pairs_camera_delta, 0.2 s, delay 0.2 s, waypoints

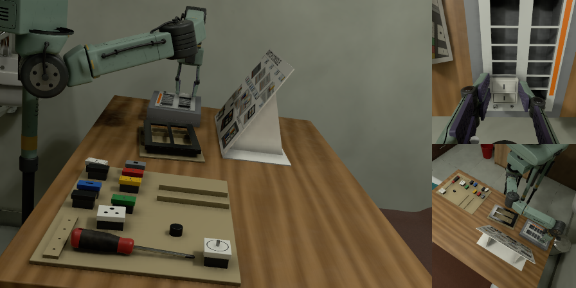R -102 -187 1833, -13 95 29, -99 -12 -7, 44. Base. Camera 454, 14 -95 -29

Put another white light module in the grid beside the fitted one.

position x=+0 y=+1 z=+0 rotation rx=+0.4 ry=+0.0 rz=+0.2 grip=+10 | base forward=+0 left=+0 turn_left=+0.0
